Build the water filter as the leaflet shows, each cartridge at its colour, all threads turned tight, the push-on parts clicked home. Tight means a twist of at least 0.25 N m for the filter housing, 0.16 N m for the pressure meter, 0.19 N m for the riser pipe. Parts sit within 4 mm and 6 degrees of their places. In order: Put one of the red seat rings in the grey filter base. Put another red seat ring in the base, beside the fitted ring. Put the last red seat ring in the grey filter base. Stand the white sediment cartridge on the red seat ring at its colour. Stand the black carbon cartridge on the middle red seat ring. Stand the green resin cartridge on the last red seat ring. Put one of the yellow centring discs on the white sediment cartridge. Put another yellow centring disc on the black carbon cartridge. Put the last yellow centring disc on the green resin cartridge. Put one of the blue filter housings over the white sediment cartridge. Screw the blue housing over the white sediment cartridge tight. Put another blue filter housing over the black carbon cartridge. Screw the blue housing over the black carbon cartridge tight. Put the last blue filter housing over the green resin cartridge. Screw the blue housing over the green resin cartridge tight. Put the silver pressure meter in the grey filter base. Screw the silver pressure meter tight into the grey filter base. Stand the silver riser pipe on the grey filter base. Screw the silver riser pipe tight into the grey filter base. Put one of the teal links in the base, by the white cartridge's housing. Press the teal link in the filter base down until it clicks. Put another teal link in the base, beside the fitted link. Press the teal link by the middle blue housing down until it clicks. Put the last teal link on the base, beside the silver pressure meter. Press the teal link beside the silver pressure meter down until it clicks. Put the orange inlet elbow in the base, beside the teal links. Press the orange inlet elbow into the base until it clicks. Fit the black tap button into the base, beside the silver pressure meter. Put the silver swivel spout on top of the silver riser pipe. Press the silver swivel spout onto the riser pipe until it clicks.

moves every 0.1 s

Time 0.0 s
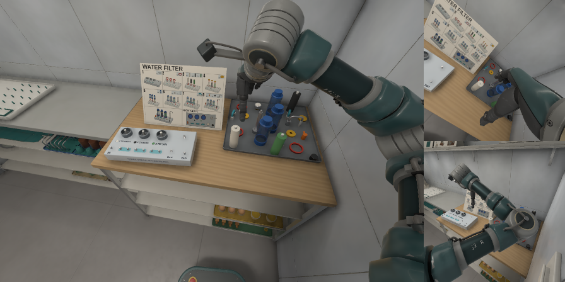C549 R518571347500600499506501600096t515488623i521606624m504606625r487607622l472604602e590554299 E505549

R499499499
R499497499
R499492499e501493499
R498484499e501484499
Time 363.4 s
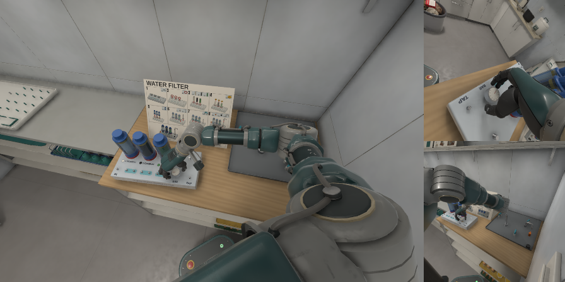C556 R460663321500600501412501453049t515515625i524579626m507579625r490540565l479539559e560600318 E473556

R500498498498459500500
R499498499499478500500
R499499498499494500500
hold
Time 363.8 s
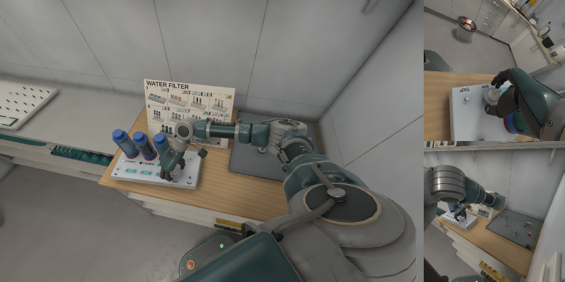C556 R460662320500600500428500430049t515515625i523579626m507579625r490540566l479539559e553599321 E473556

hold
Rt500504500i500496500m500497500
R499500498t500509500i500491500m500491500
Rt500512500i500488500m500488500
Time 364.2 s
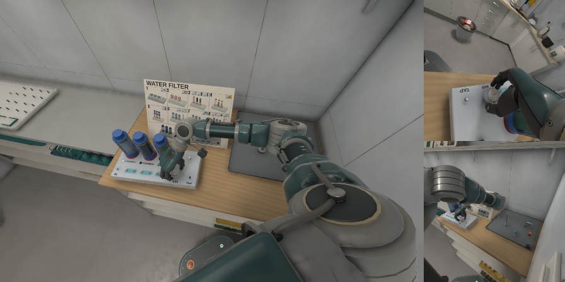C556 R460662320499600500428499431038t515520625i523573626m507573625r490540566l479539559e553599322 E473556

Rt500505500i500495500m500495500
Rt501504499i500499499m500500499
R499500499500504500500t501510497i500498498m499498498r500500498l500500498
R499500499501520500500t502516496i499494498m499494498r500500497
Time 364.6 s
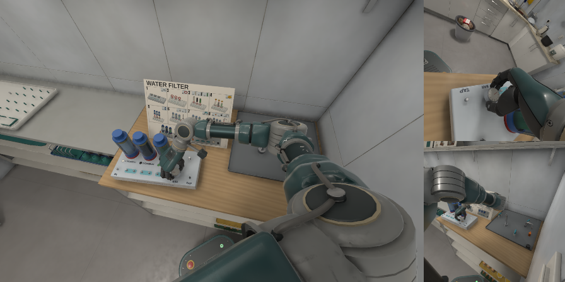C556 R460662321500600500425499434032t515523624i524569625m506571624r490540565l479539558e553599321 E473556

R499500498501539500500t501513497i499496499m500495499l501500497
R498499497500549501500t501513497i499495499m500495499r500500497e529516476
R498499498500551501500t501514497m500495498r500500497l501500498e523525469
R498500498501551500500t502516497i499492499m500492498l500500498
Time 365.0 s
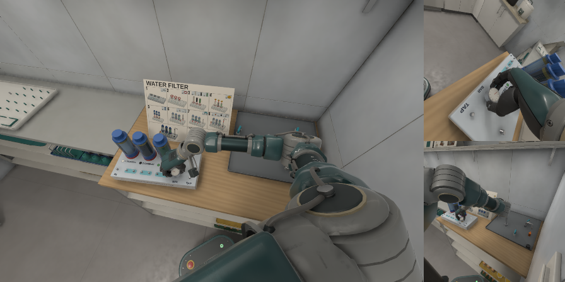C556 R459663320500600500401500484031t514523624i523569625m506570625r491540561l479539556e563605313 E473556

R498500498501552500500r500500497l500500498
R498500498501554501500
R498500499501555501500t503517496r499501497l500501498
R498500499501556500500
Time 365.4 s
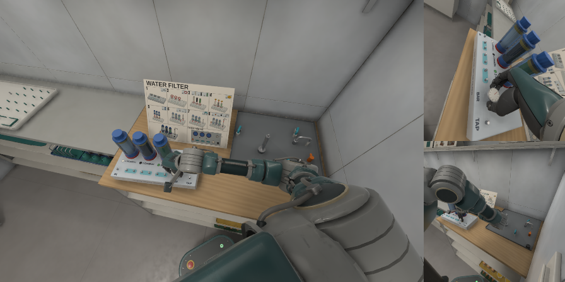C555 R459662321499600500422499562031t513523624i523568625m506570625r490540558l479540553e562618299 E473556

R498500500501557499500
R498500500501557499500r500501499l500501498
R499499500501556499500
R499499500501556499500
